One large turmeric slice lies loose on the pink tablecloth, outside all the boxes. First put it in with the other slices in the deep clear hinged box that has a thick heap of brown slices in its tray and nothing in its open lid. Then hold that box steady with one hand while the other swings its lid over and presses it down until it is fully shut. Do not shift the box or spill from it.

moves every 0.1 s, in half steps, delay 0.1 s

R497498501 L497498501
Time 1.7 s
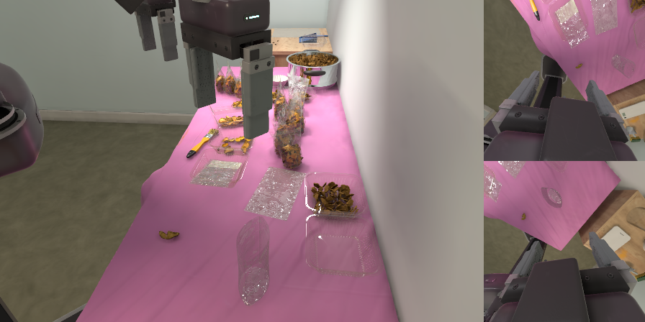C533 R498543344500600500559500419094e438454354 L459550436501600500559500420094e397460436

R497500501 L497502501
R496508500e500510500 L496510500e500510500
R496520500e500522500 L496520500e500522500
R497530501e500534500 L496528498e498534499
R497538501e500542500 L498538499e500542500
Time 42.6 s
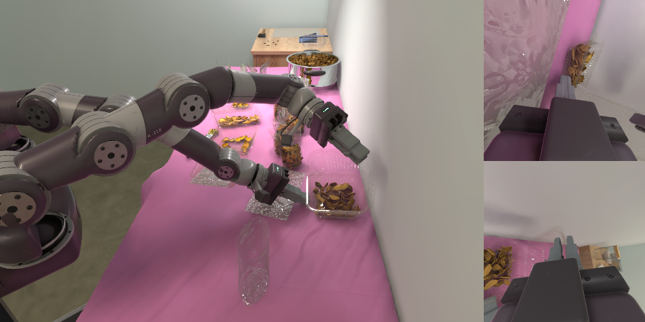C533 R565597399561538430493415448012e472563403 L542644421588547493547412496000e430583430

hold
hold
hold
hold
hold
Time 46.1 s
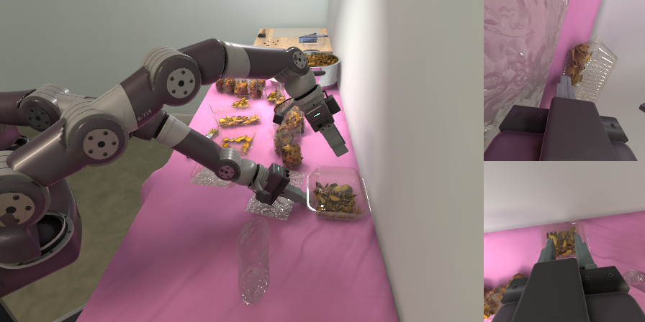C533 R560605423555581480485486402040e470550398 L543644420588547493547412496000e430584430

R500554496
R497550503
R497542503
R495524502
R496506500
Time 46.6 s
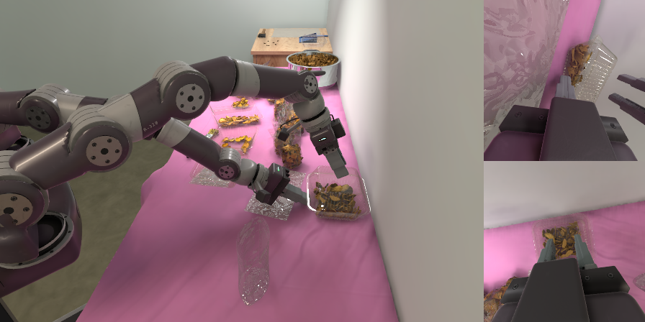C533 R562619420548586486484493402040e474556396 L543644421588547493547412496000e430584430

hold
hold
hold
hold
R497498501
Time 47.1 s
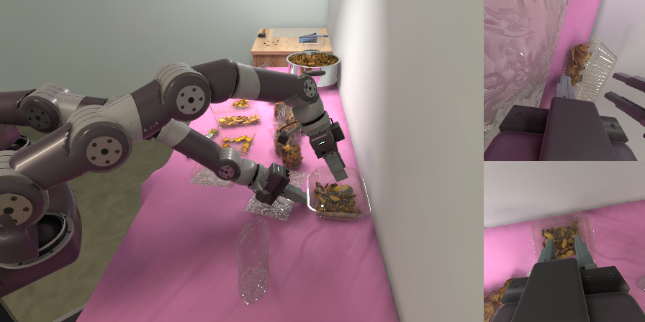C533 R562621420548586486484493402040e474556397 L543644420588547493547412496000e430584430

hold
hold
R498496499
hold
hold
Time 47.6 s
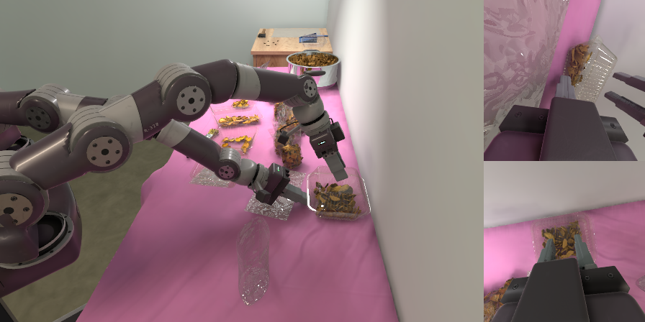C533 R562621420548586486484493402040e474556397 L543644421588547493547412496000e430584430

hold
hold
hold
hold
R496502500
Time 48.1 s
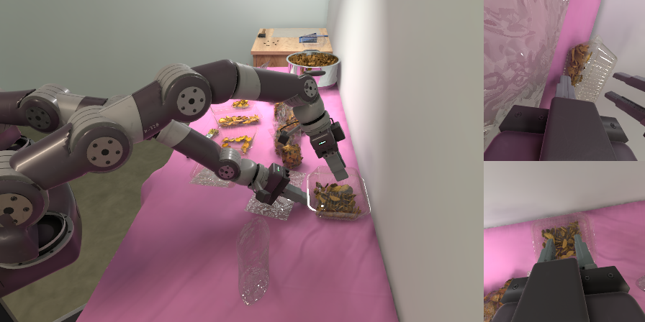C533 R562620420548586486484493402040e474556397 L543644421588547493547412496000e430584430

R496506500
R496508500
R498506499
R498506499
R496508498
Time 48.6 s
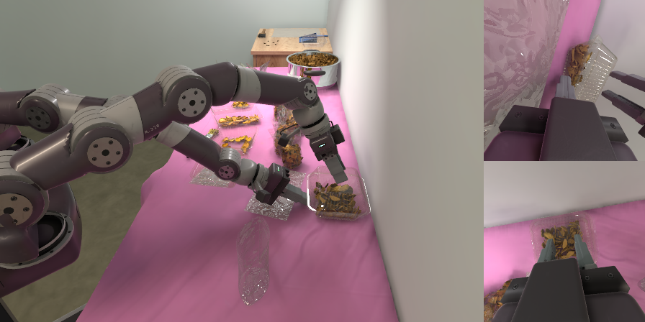C533 R562623420548586486484493402040e474557397 L543644421588547493547412496000e430584430

R496508500
R497498501
R496498498
R496498498
hold
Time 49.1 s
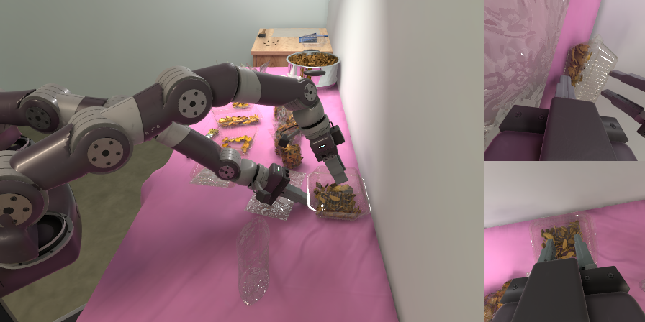C533 R562623420548586486484493402040e474558397 L543644421588547493547412496000e430584430

hold
hold
R496494500
R496476500
R496452500500500500503 L494496500
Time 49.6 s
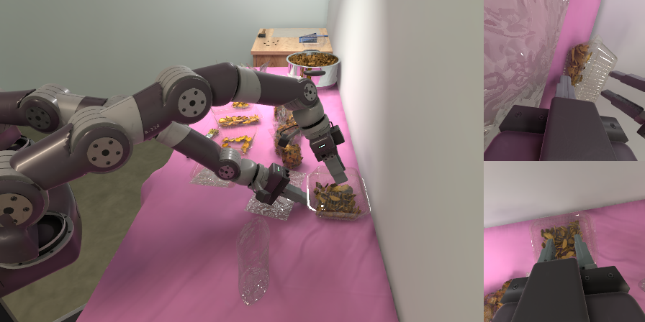C533 R562622420548586486484493402040e474557397 L543644421588547493547412496000e430584430

R491432496 L480488502
R481424492500500500519 L465478505501500503500
R467422484 L449460507500500511500
R454424479500500500535 L439446512501498520518
R448426474 L434430518501496524500
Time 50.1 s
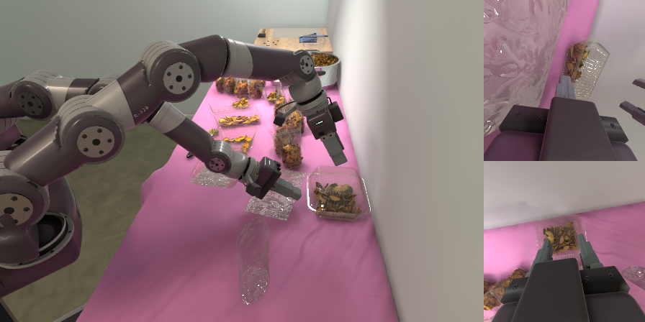C533 R558605418549586486484493401067e470546395 L535638422586551493551414496000e429571430

R446428474499500502513 L432424524502496527540
R450432475 L431420532502496527533
R453438478499500502506 L434424535502494527519
R461452484 L448440531500494522500
R472466489 L465458522500496515500
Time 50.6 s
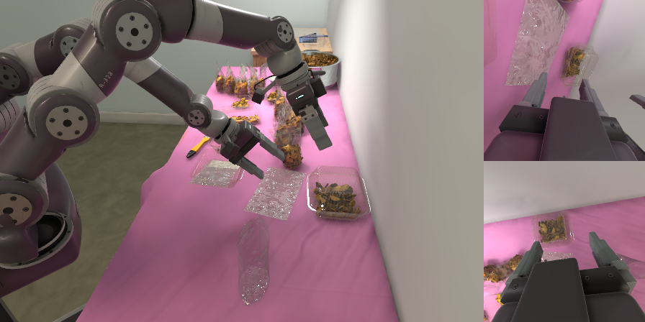C533 R545588412549586486485493401094e458526388 L519619429573568497568427497065e420542433

R485484494 L482478512501498509500
R494494498 L493490506
R496498498
hold
hold
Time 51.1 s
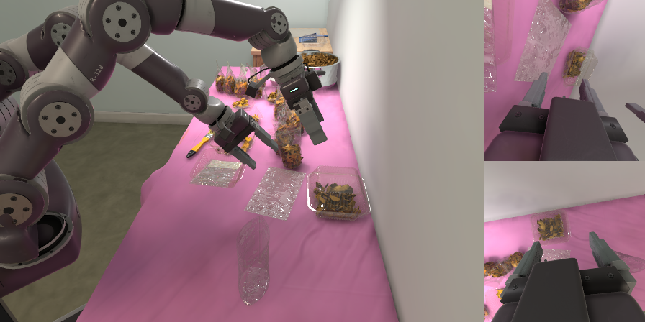C533 R543585410548587486485493401094e455522386 L516616431569572498572431498065e416536434

hold
hold
hold
hold
hold
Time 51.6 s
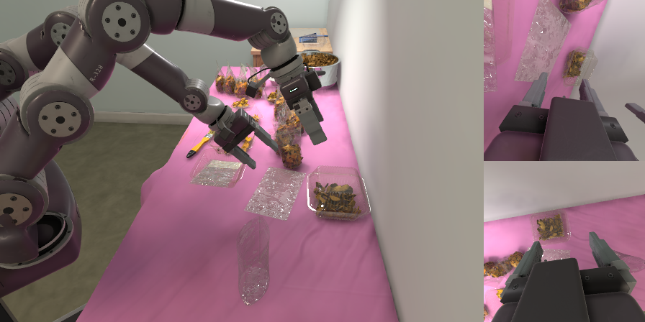C533 R543585410548587486485493401094e455522386 L516616431569572498572431498065e416536434

hold
hold
hold
hold
hold
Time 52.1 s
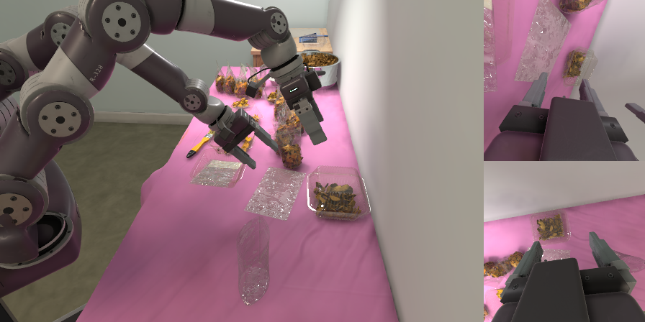C533 R543585410548587486485493401094e455522386 L516616431569572498572431498065e416536434

done
